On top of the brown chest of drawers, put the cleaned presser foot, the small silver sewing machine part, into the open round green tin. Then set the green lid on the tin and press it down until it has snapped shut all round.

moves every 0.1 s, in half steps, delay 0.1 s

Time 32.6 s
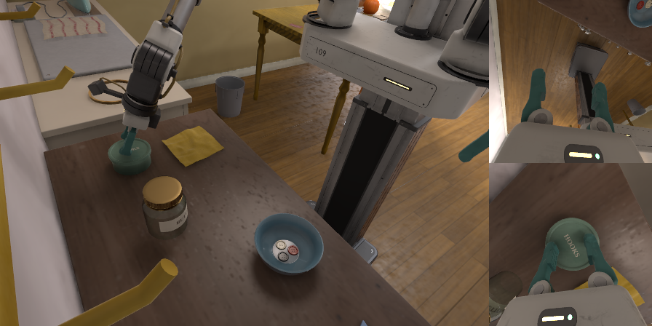C541 R442605380461591491476500597040e493518446 L590559320500600500433500575072e612459378

R506508499
R506514499
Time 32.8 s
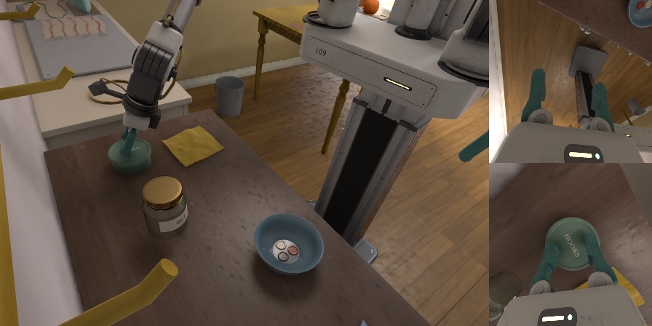C541 R443606379461592491476500597040e493518446 L590559320500600500433500575072e612459378

R504520501
R502524502
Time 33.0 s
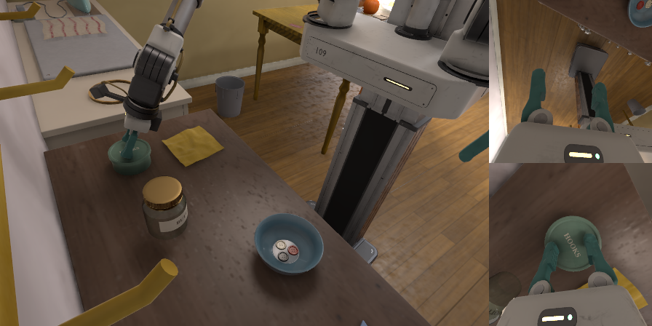C541 R443607379460591491476500597040e493519445 L590559320500600500433500575072e612459378

R503534503500500500500
R503540503
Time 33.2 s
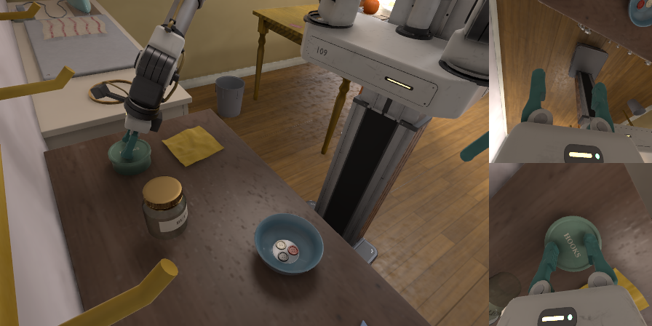C541 R443607379459591490476500597040e493520445 L591559320500600500433500575072e612459378

R503544503
R503546503
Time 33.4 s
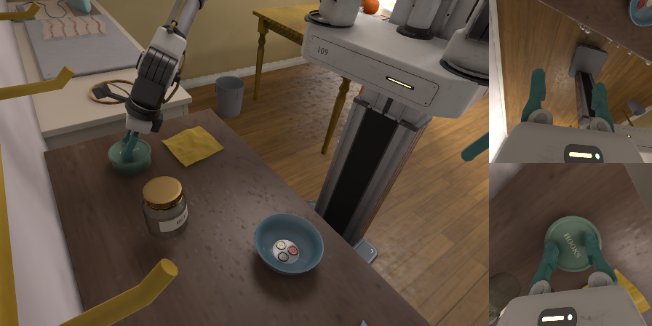C541 R443607379458590490476500597040e493520445 L591559320500600500433500575072e612459378

hold
hold
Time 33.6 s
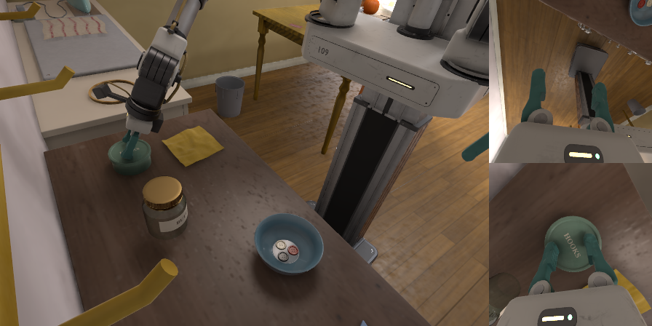C541 R443607379458590490476500597040e493520445 L591559320500600500433500575072e612459378

R502534502
R502522502
R500512500
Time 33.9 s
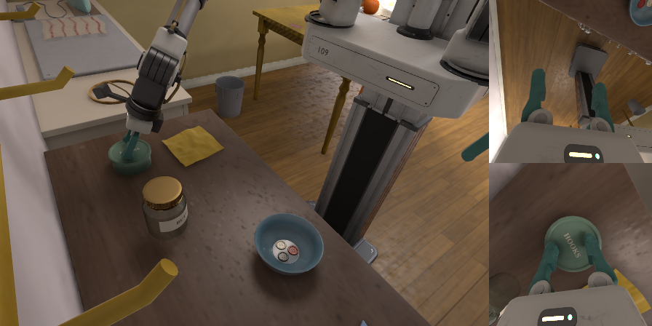C541 R443607379458590490476500597040e493520445 L591559320500600500433500575072e612459378

R495504497
R486502491
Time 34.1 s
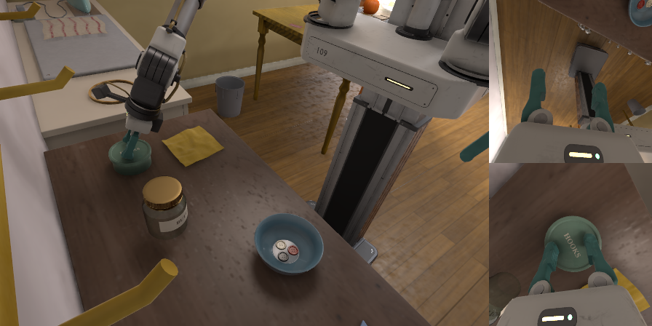C541 R443607379459591490476500597040e493519445 L590560320500600500433500575072e612459378

R477502487
R472502484
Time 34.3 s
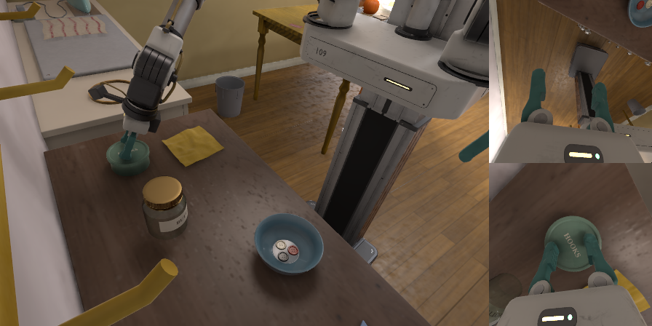C541 R442607378460591491476500597040e493520444 L590559320500600500433500575072e612459378

R474502483
R476502485
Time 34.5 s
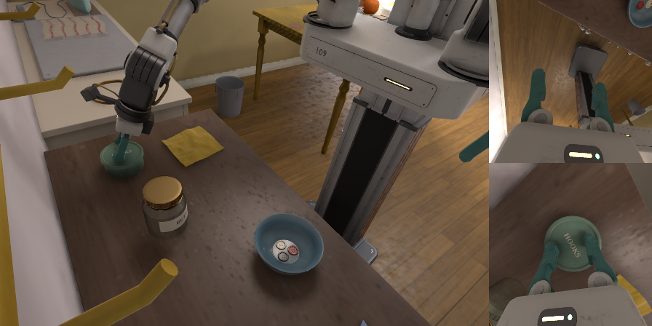C541 R439607376460591491476500597040e493523442 L590559320500600500433500575072e612459378

R481502490
R489502496
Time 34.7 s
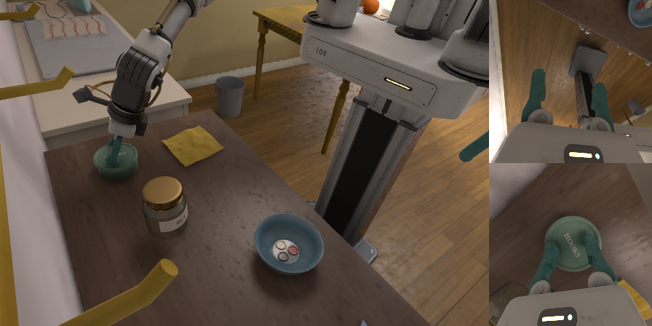C541 R436607374460591491476500597040e494525439 L590559320500600500433500575072e612459378

hold
hold
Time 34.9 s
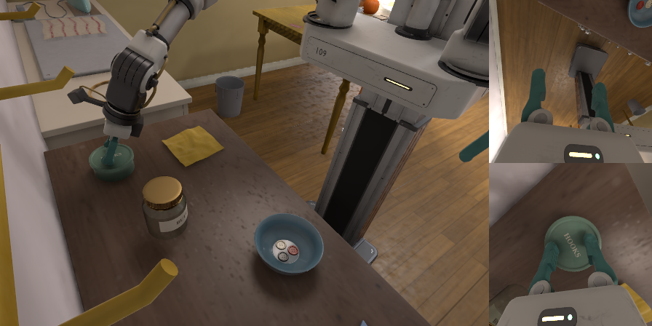C541 R435607373460591491476500597040e494526438 L590559320500600500433500575072e612459378

hold
R500496502
R502488502
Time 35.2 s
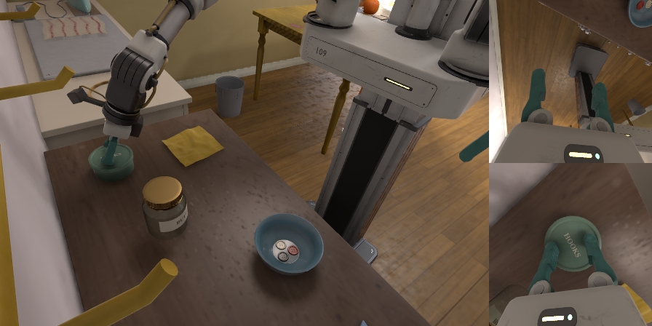C541 R435607373460591491476500597040e494526438 L590559320500600500433500575072e612459378

R507472503
R515456505500500498532
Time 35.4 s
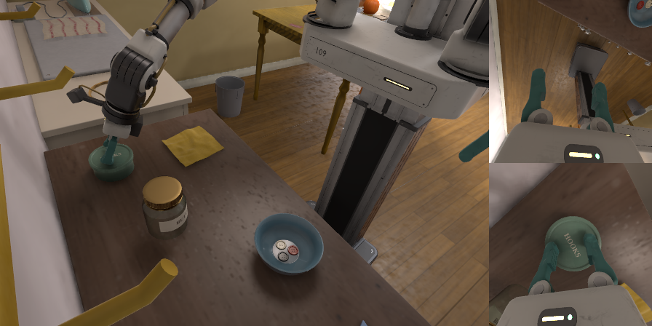C541 R434606373460591491476500597040e494525438 L590559320500600500433500575072e612459378

R528444506
R539438510501500496500
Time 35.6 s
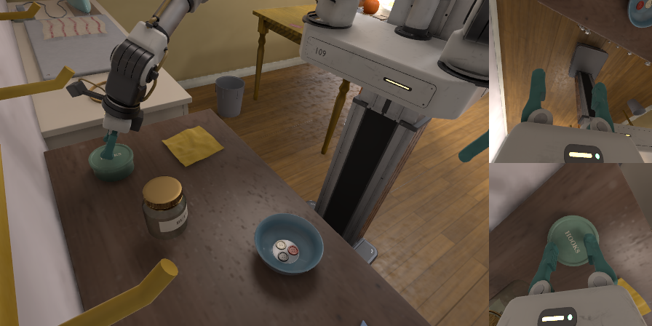C541 R436602374461591490476500597040e494522440 L590559320500600500433500575072e612459378

R546440513
R546448513501500496500e502458530
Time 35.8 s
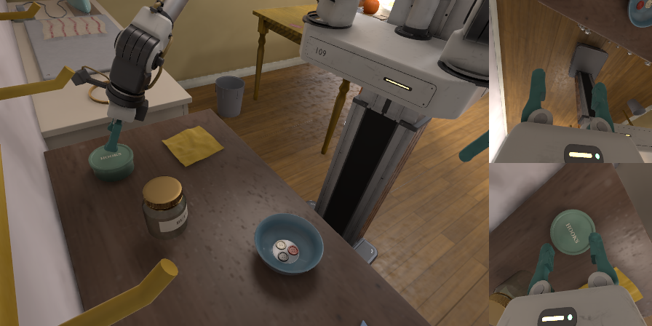C541 R439596374461592491476500597066e493516443 L590559320500600500433500575072e612459378

R535462509501500496500e500478520
R522476506e503484512
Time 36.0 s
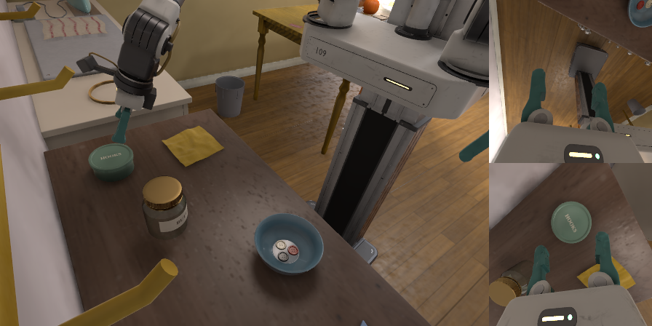C541 R444590376462592491476500597072e494511446 L590559320500600500433500575072e612459378

R513488503e500494502
Re500498500
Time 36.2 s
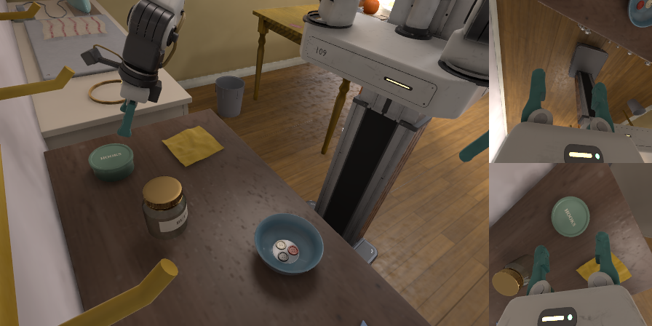C541 R447587376463593491476500597072e494509448 L590559320500600500433500575072e612459378

hold
hold
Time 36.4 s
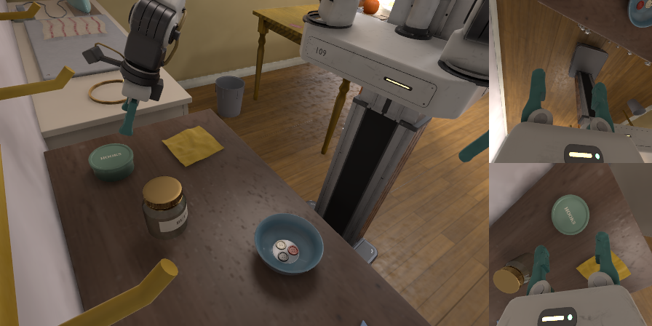C541 R447587376464593491476500597072e494509448 L590559320500600500433500575072e612459378

hold
hold
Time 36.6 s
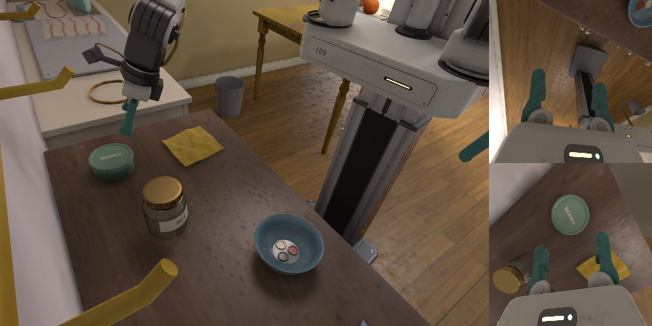C541 R447587376464593491476500597072e494508448 L590559320500600500433500575072e612459378

hold
hold
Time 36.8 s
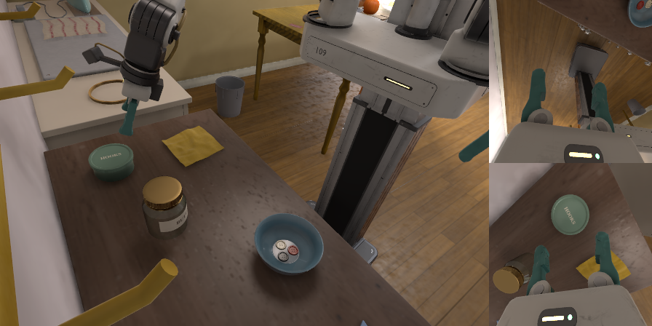C541 R447587376464593491476500597072e494508448 L590559320500600500433500575072e612459378

hold
hold
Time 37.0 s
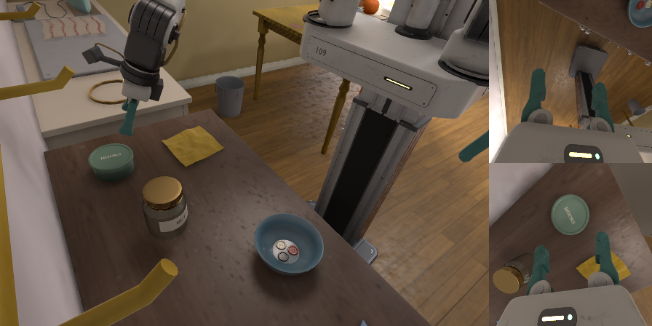C541 R447587376464593491476500597072e494509448 L590559320500600500433500575072e612459378

done
